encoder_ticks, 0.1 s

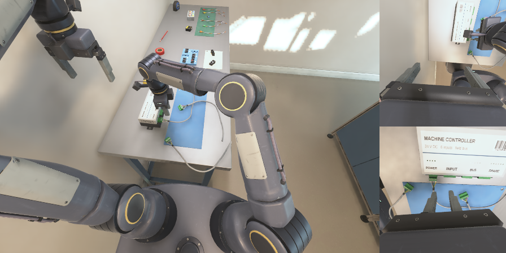R joints -38 66 19 55 -35 83 -38, 465 167 930, 1 -11 -99, 99 13 0, 29. L joints 2 1 0 77 -20 101 -5, 375 346 1173, 0 0 -100, 0 -100 0, 110. Torso joints 471. Camera 42 11 1472, 54 7 -84, 13 -99 0
1621,2798,2262,2679,1651,2994,1617,29,2066,2063,2053,2924,1816,3193,1989,110,471

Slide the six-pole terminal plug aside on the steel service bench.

1673,2795,2280,2664,1635,2983,1471,39,2066,2062,2053,2924,1816,3194,1989,110,471
